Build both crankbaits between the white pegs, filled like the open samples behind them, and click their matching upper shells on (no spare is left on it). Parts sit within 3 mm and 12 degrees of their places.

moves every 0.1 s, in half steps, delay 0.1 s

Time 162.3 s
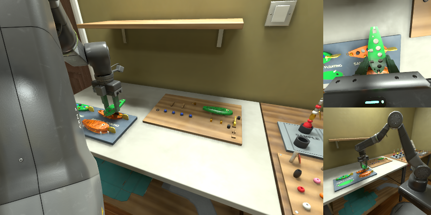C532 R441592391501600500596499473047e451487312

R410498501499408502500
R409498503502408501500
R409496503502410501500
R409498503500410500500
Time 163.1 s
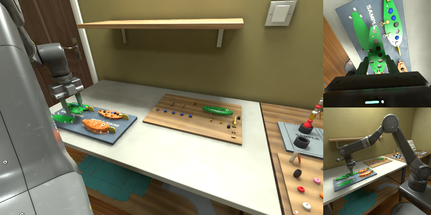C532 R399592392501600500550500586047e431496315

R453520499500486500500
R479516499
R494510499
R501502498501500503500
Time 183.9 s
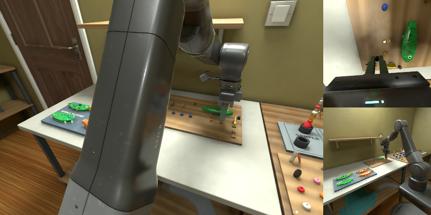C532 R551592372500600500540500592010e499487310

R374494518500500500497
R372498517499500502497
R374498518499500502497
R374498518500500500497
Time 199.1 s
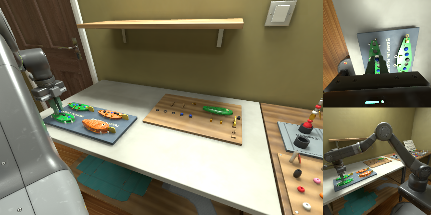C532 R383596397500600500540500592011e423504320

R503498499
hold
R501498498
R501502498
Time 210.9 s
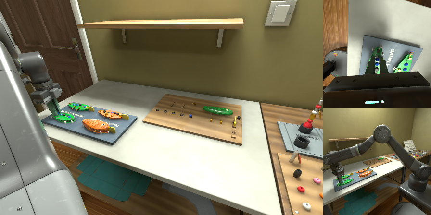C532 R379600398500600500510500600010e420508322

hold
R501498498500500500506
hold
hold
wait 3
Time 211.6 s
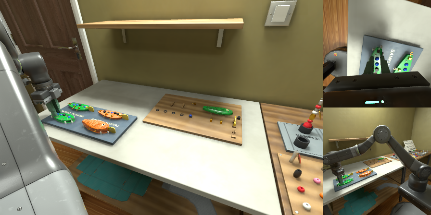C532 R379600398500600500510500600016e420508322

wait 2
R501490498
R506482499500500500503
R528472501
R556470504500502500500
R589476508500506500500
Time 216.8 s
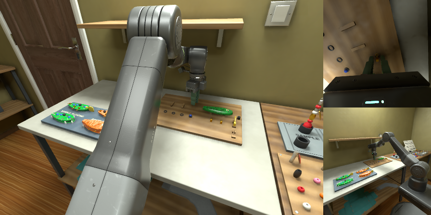C532 R539603417500600500562500578016e498512340

hold
hold
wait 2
R499486497
R497474498
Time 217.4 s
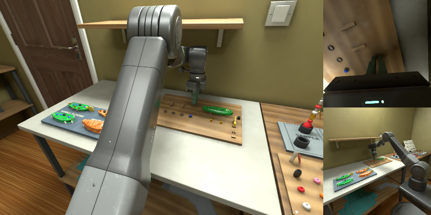C532 R539603417500600500562500578007e498512340

R477468495500498500500
R450470490500494500500
R416474483500484500500
R392482478500472500500
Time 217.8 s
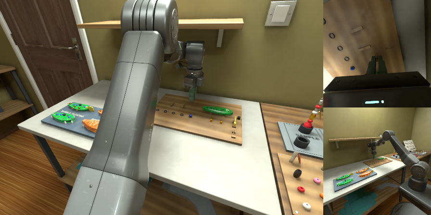C532 R532596416500600500560500580007e492505336

R378488474500460500500
R373492473500452500500
R370494474500448500500
R370496474499446502500
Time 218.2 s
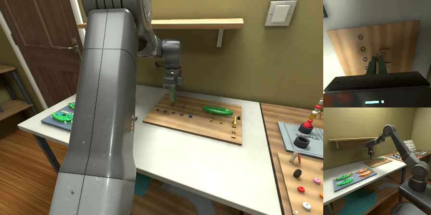C532 R505594410501600500531499595007e478496328

R372496475499446502500
R373494473500448500500
R373494473500448500500
R373494473499448502500
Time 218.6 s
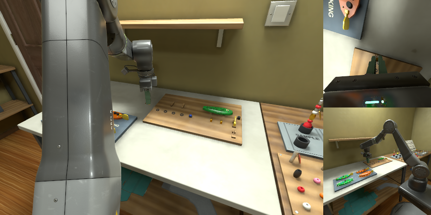C532 R476593405501600500491500600007e465491322

R372496475499448502500
R372494475501446503500
R373494473502446501500
R373494473500448500500
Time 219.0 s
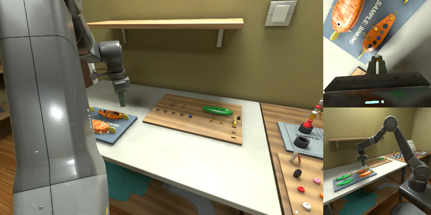C532 R448593399500600500452500587007e453490317

R373494473499448502500
R373494473499448502500
R373494473499448502500
R375496474502452501500
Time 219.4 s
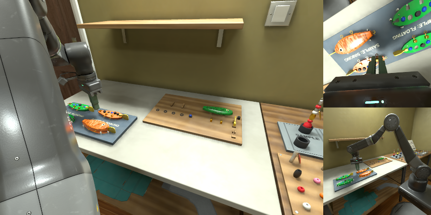C532 R419592394500600500421500561007e441491314

R381500476502464501500
R393504476499476502500
R421512484499488502500
R450514490
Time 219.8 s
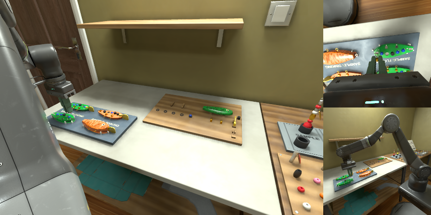C532 R394592389500600500408500540007e430495313

R475512494
R490508496
hold
hold
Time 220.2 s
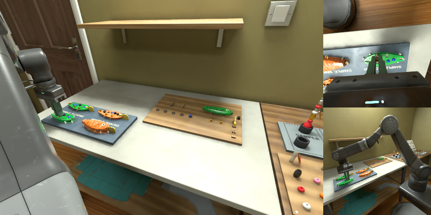C532 R389595388500600500408500540007e427496313

hold
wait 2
R506498499
hold
hold
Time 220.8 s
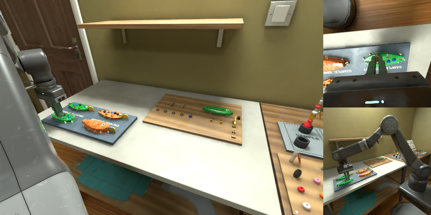C532 R389595388500600500408500540007e428496313

hold
R501506498
R501512498
R501512498
R501508498
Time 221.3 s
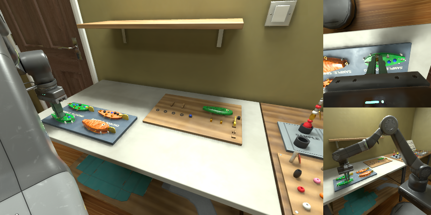C532 R389597388500600500408500540007e427497314

R501506498
R501506498
hold
hold
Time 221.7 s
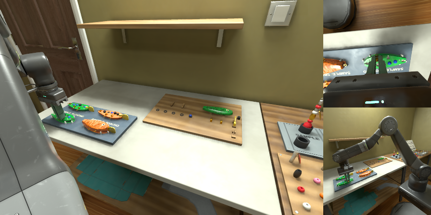C532 R389598388500600500408500540007e427497314

hold
R501500498
R500500496
hold
hold
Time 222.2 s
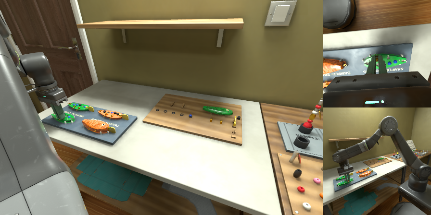C532 R389598388500600500408500540007e427497314

R501500498
R503500499
hold
hold
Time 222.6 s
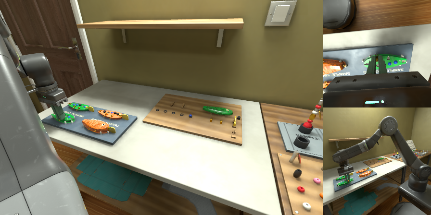C532 R389599388500600500408500540007e427497314

hold
R501502498
R501504498500498500510
R501502498500498500507
hold
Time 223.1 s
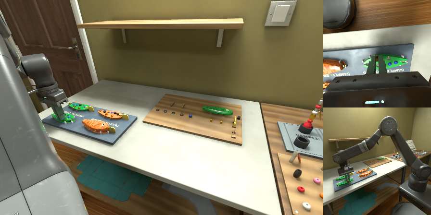C532 R389600388500600500408500539007e427498315

hold
hold
hold
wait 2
R501490498
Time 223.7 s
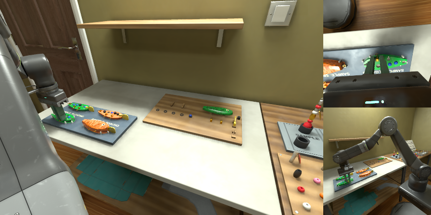C532 R389600388500600500408500539014e427498315

R506482499500502500506
R527474498500504500500
R554472496500510500500
R590476495500528500500
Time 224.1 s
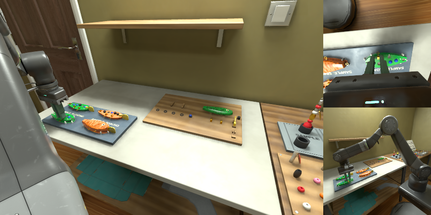C532 R393596388500600500409500541014e431494313

R619486494500548500500
R634494493500568500500
R635498494500582500500
R636500493501588498500
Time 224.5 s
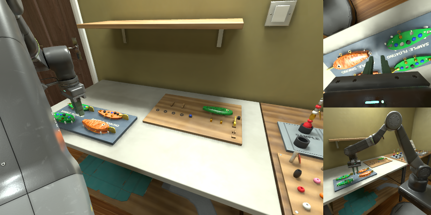C532 R419593387499600500434500575020e445487310

R636500493501590498500
R636498493500590500500
R638498494498590499500
R638500494499590497500
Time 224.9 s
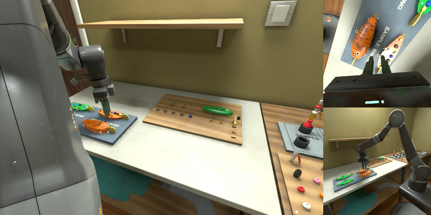C532 R449593386499600500496500600020e458483308

R638500494501590498500
R637498491500590500500
R636498493500590500500
R637500495499590497500
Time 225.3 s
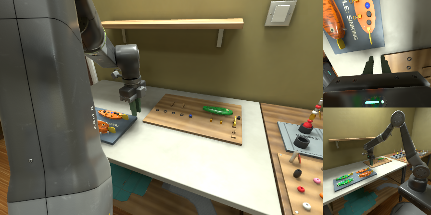C532 R480593384499600500561500579020e470483309

R638500494499590497500
R636500493500590500500
R636498493500590500500
R636498493499588497500
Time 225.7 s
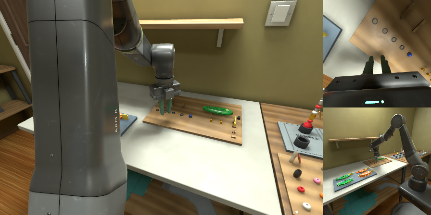C532 R510594383499600500598501522020e483485312

R635500494499582497500
R628504495501564498500
R617508493500544500500
R590514495500524500500
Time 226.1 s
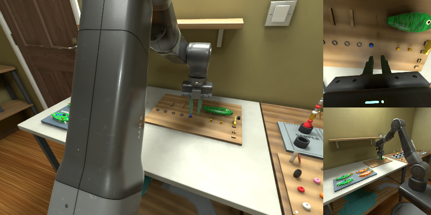C532 R539595382500600500594500467020e496490316

R560518497501510498500
R529514499
R508510498
hold
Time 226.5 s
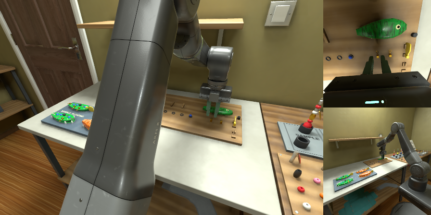C532 R551598382500600500592500460020e501493318

R498500499
hold
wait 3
R497498498
hold
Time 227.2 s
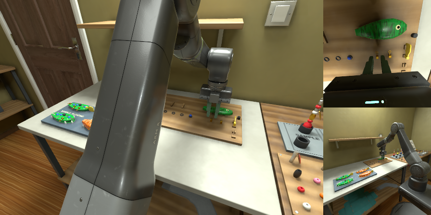C532 R551598382500600500592500460020e501493318

hold
hold
R500506500
R501514498
R499516497
